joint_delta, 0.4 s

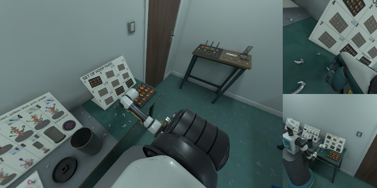R joints 4 18 104 14 -70 8, 471 -322 12, 0 1 -100, 100 -5 0, 0, tips 18 36 106, 19 55 108, 6 44 67, -10 41 60, -22 40 54. Torso joints 411. Base. Head -48 47. Camera 47 -64 664, 45 -51 -74, -75 -66 0

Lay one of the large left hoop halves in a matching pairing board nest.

R514523494456477608500t500501500i500498499m500500500l500501499 B500500500
